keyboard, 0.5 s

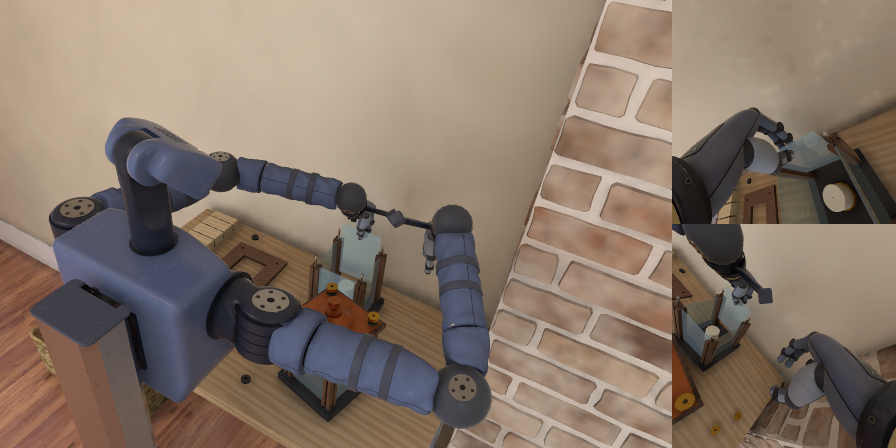R 262 790 922, 1 100 6, 19 -6 98, 38, tips 15 21 124, 24 73 126, 6 74 126, -10 40 66, -21 39 59. L 133 915 1161, -3 100 9, -37 7 -93, 0, tips 16 -40 124, 26 -51 124, 8 -53 125, -10 -43 56, -20 -38 54. Base. Camera 1994, 4 61 79, 100 -7 0

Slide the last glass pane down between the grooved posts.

L> a1 f50 s1
